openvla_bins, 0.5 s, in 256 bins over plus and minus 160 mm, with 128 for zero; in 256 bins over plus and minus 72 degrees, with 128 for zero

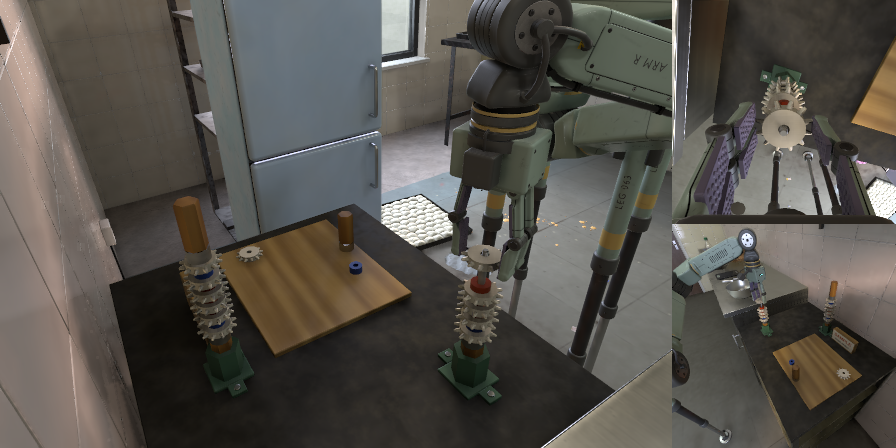R 176 30 526, 6 86 51, -73 -31 60, 53. Base. Camera 525, -5 -86 -51

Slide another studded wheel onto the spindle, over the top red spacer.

129 146 138 128 128 128 144 128 128 128
